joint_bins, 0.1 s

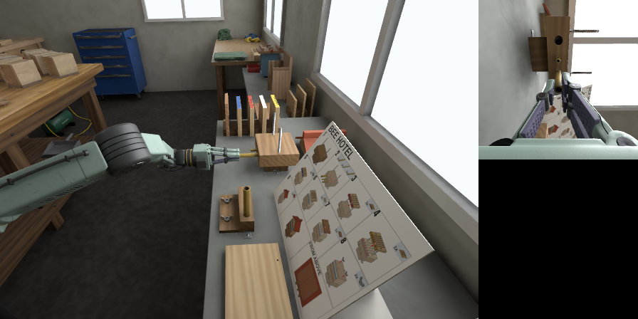R joints 9 106 -131 91 -155 96 39, 929 109 75, 88 -48 1, -1 0 100, 11. Torso joints 592. Base. Camera 566 -552 568, 41 72 -56, 86 -51 -2

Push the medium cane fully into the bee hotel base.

129 126 127 120 126 120 126 0 128 128 128 128
